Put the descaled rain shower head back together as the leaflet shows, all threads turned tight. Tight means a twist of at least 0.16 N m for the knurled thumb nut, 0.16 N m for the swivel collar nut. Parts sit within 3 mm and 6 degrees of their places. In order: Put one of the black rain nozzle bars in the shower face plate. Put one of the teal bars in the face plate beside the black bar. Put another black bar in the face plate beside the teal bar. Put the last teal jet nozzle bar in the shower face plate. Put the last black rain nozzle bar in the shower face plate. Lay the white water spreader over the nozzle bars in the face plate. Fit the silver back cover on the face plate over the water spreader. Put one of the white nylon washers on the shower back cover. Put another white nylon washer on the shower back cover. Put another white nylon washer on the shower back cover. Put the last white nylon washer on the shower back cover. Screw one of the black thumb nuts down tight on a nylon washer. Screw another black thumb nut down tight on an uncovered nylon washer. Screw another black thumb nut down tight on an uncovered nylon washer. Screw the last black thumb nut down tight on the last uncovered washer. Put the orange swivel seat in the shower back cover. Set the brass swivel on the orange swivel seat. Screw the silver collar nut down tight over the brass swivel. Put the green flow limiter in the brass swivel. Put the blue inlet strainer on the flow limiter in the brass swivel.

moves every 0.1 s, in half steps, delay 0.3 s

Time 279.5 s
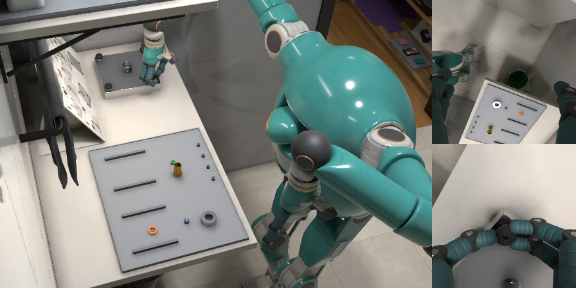C548 R473832619500600500446499416012t500485628i512514630m488513631e528739657 L557761432500600500423500436126t500575645i512426647m488426647e622731407

hold
hold
R501500502t500505497i500496498m500495497
R501500502500496500500t500502499i500499499m500498499
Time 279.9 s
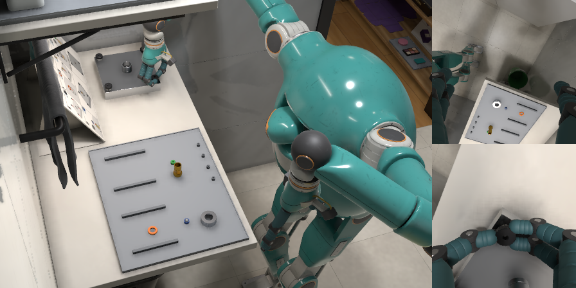C548 R473833619500600500442500419012t500485628i512514630m488513631e528739657 L557761432500600500423500436126t500575645i512426647m488426647e622731407

R501500502500494500500t500499500i500501500m500501500
R500500500500494500500t500498500i500502500m500502500
R500502500500492500500t500497500i500503500m500503500
R500502500500482500500t500496500i500504500m500504500
R498500501499444498500
